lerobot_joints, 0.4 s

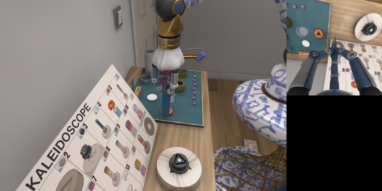R joints -33 28 24 83 -12 71 -33, 391 378 1016, 1 0 -100, -2 100 0, 0, tips 0 -9 147, 6 4 147, -6 4 146. Torso joints 499. Base. Camera 158 806 1364, 49 -63 -61, -81 -58 -5
{"j1.pos": -32.6, "j2.pos": 28.3, "j3.pos": 23.7, "j4.pos": 83.2, "j5.pos": -12.4, "j6.pos": 70.7, "j7.pos": -33.1, "grip.pos": 0, "thumb_x.pos": 0.0, "thumb_y.pos": -9.0, "thumb_z.pos": 147.2, "index_x.pos": 5.7, "index_y.pos": 4.4, "index_z.pos": 146.7, "middle_x.pos": -6.3, "middle_y.pos": 4.4, "middle_z.pos": 146.3, "t1.pos": 498.5, "forward.pos": 0.0, "left.pos": 0.0, "turn_left.pos": 0.0}

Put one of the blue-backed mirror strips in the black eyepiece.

{"j1.pos": -40.4, "j2.pos": 32.3, "j3.pos": 29.9, "j4.pos": 77.0, "j5.pos": -16.4, "j6.pos": 75.1, "j7.pos": -44.6, "grip.pos": 2, "thumb_x.pos": 0.0, "thumb_y.pos": 6.1, "thumb_z.pos": 139.1, "index_x.pos": -7.4, "index_y.pos": -9.4, "index_z.pos": 136.7, "middle_x.pos": 7.3, "middle_y.pos": -6.6, "middle_z.pos": 136.3, "t1.pos": 498.5, "forward.pos": 0.0, "left.pos": 0.1, "turn_left.pos": 0.0}
